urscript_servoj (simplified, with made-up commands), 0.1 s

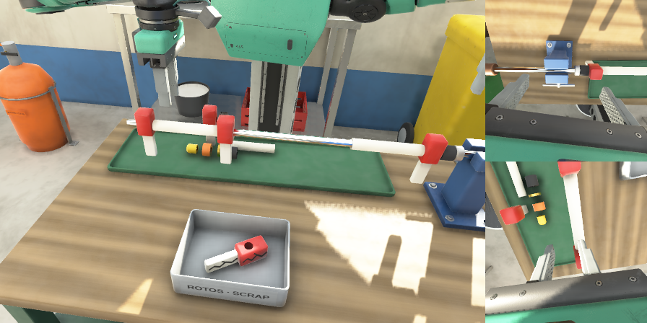R joints 92 30 -79 103 -86 100 -26, 554 -86 185, 1 1 -100, 99 16 2, 36. L joints 141 71 -126 102 107 -99 27, 507 474 264, 0 0 -100, 0 -100 0, 110. Torso joints 547. Camera 1035 193 454, -76 -21 -62, -29 96 3
right: servoj([1.6030, 0.5231, -1.3787, 1.7997, -1.5080, 1.7471, -0.4467])
right: rq_move(172)
left: servoj([2.4532, 1.2435, -2.2022, 1.7850, 1.8670, -1.7280, 0.4790])
left: rq_move(0)
set_torso([0.547])

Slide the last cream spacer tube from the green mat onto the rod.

right: servoj([1.5660, 0.4670, -1.4046, 1.8626, -1.5403, 1.7113, -0.3351])
